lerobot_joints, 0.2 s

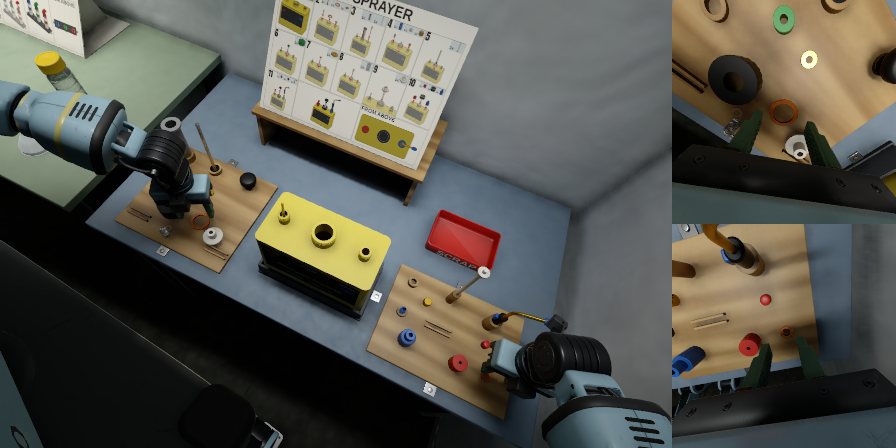R joints 116 74 -112 97 87 -67 19, 449 -480 64, 0 1 -100, 7 -100 -1, 35. L joints 110 51 -110 114 -105 69 -80, 432 247 44, 0 0 -100, 56 -83 0, 58. Torso joints 406. Base. Camera 222 -203 769, 43 19 -88, 49 -87 6
{"right_j1.pos": 115.8, "right_j2.pos": 74.4, "right_j3.pos": -112.5, "right_j4.pos": 97.0, "right_j5.pos": 87.2, "right_j6.pos": -66.9, "right_j7.pos": 18.9, "right_grip.pos": 32, "left_j1.pos": 109.8, "left_j2.pos": 51.3, "left_j3.pos": -110.0, "left_j4.pos": 113.6, "left_j5.pos": -104.7, "left_j6.pos": 68.9, "left_j7.pos": -80.3, "left_grip.pos": 53, "t1.pos": 406.3, "forward.pos": 0.0, "left.pos": 0.0, "turn_left.pos": 0.0}

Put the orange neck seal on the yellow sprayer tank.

{"right_j1.pos": 113.2, "right_j2.pos": 73.2, "right_j3.pos": -112.8, "right_j4.pos": 95.3, "right_j5.pos": 86.4, "right_j6.pos": -63.9, "right_j7.pos": 19.0, "right_grip.pos": 32, "left_j1.pos": 109.8, "left_j2.pos": 51.3, "left_j3.pos": -110.0, "left_j4.pos": 113.6, "left_j5.pos": -104.7, "left_j6.pos": 68.9, "left_j7.pos": -80.3, "left_grip.pos": 53, "t1.pos": 406.3, "forward.pos": 0.0, "left.pos": 0.1, "turn_left.pos": 0.0}
